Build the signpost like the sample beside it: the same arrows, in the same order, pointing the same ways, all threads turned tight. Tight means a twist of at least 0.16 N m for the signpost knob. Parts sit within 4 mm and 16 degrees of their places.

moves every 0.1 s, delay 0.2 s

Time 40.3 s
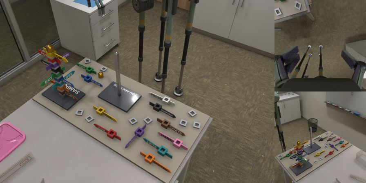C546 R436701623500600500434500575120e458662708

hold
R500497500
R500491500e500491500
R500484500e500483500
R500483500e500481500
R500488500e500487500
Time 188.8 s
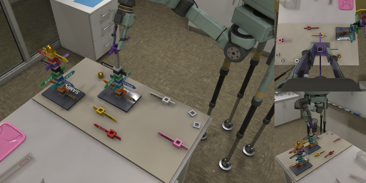C546 R479672493475590464418500557033e561660561

R500521501e502508508
R500528501e502513509
R500535500e501518510
R500536500e501519510
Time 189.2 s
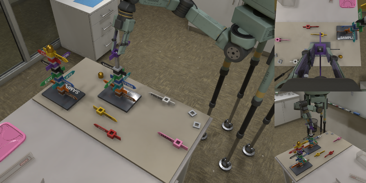C546 R479680493475590464418500557033e561663563

R500531500e501516508
R500522500
R500514500500501500515
R500506500
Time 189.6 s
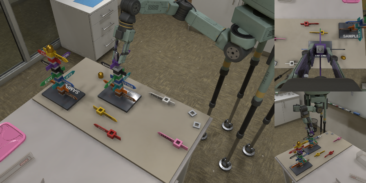C546 R479694493475590464418500557033e562670567

R501503500500500500500
hold
hold
hold
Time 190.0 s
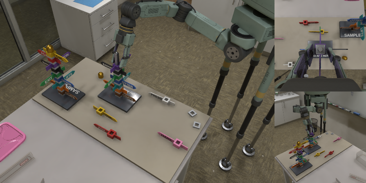C546 R479698493475590464418500557045e562672568

hold
hold
R499501500
hold
R500501500
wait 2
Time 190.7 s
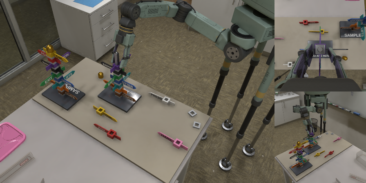C546 R479698493475590464418500557048e562672568

R502490503
R507481506
R522475508e513487511
R537478506500499500500e520489518
R549493498500495500500e522498522
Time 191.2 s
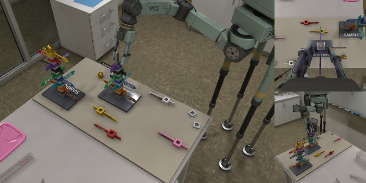C546 R481693495475590464418500557048e563671569

R555511488500490499500e519510521
R557524482500483499500e514519519
R557529480500478499500e509524515
R555531480500474499500e505528511
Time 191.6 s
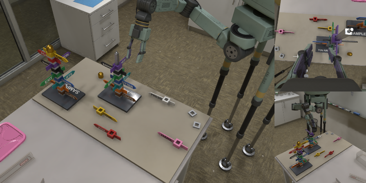C546 R501693492478590462413500550048e571670577

R552532480500472499500e500529506
R552533479500471499500e498529503
R551534479500471499500e495529500
R551534479500472499500e493528496
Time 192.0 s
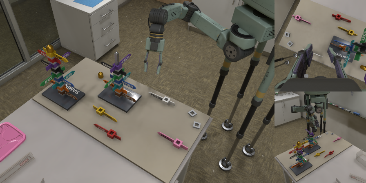C546 R520703485490590457402499521048e574680581

R550534480500472499500
R551534479500471499500e491525492
R551534479500472499500e489523489
R549533480500476500500e489521488
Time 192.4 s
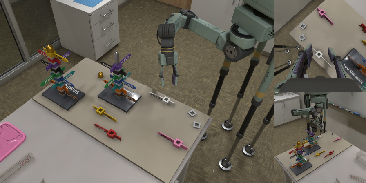C546 R543719476510590458403500476048e572692581

R547533481500480500500e489520488
R542531483500486500500e492516490
R536528485500492499500e494514491
R524522491500497499500e497511495
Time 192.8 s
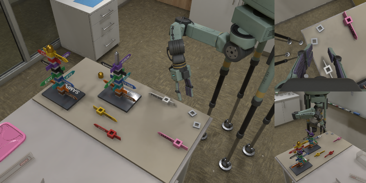C546 R563733467523590463416500447048e567700576

R514517495
R506510497
hold
R500500500
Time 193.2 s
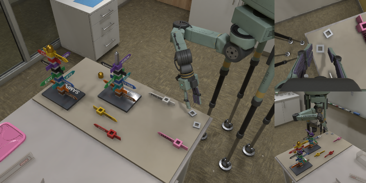C546 R572741463525590464418500443048e565705573

hold
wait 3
R499511500
R499522500
R500526500500499500500
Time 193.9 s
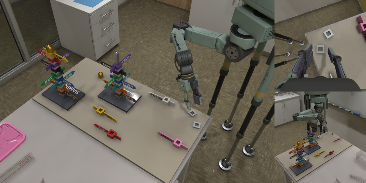C546 R572742463525590464418500443048e565706573

R500522500
R500515500500500501500
R500508500500501501476
R500503500
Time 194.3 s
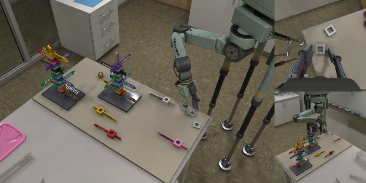C546 R572752463526590464419500442048e567711574

R500502500500500500500
hold
hold
hold
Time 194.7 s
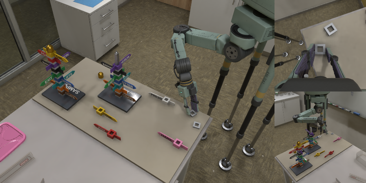C546 R572753463525590464418500442034e568712574

hold
hold
hold
hold
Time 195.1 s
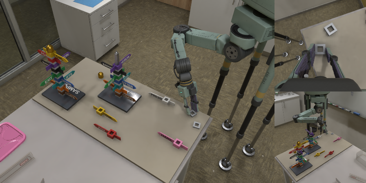C546 R572753463525590464418500442033e568712574

R497489501e498491500
R493476502e496484500
R484461503500503500500e494478499
R476452504500508500500e495475500
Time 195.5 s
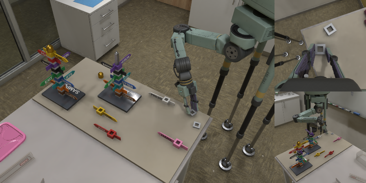C546 R571750463525590464418500442033e567711574

R470448505500517499500e500471505
R467448505499526499500e505466508
R466451505499534500500
R466454505500540500500
